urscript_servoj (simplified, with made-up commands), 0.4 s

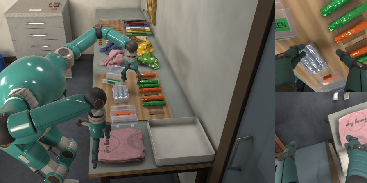R joints 152 98 -103 101 -69 99 122, 475 -380 221, 0 0 -100, 0 100 0, 126, tips 0 -75 146, 12 74 147, -12 74 147. L joints 111 97 -75 111 -77 85 21, 479 348 93, 0 -2 -100, 95 -32 1, 82, tips 0 49 146, 12 -51 147, -12 -49 147. Torso joints 325. Base. Camera 695 -1035 933, -10 83 -55, 99 14 2
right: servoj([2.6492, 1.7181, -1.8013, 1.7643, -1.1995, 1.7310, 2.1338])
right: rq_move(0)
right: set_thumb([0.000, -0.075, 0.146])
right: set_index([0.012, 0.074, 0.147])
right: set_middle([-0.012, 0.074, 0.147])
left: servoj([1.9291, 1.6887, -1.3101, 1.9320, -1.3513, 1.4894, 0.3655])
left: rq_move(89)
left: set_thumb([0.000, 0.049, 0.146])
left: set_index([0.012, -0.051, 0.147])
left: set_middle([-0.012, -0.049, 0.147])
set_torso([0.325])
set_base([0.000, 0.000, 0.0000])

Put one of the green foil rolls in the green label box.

left: servoj([1.8877, 1.5335, -1.2704, 1.5318, -1.3987, 1.5369, -0.5907])
left: rq_move(137)
left: set_thumb([0.000, 0.041, 0.146])
left: set_index([0.012, -0.032, 0.147])
left: set_middle([-0.012, -0.030, 0.147])
